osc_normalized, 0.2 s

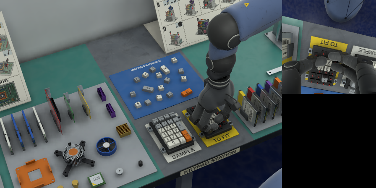R 585 -16 881, 0 0 -100, -27 96 0, 6, tips 0 -16 159, 15 8 158, -15 16 161. Camera -237 438 1964, 67 -19 -72, -31 -95 -3

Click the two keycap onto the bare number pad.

[0.002, -0.002, -0.017, 0.000, 0.000, 0.000, 1.00, 0.000, 0.000, 0.000, 0.000, 0.000, 0.000, 0.000, 0.006, 0.002]
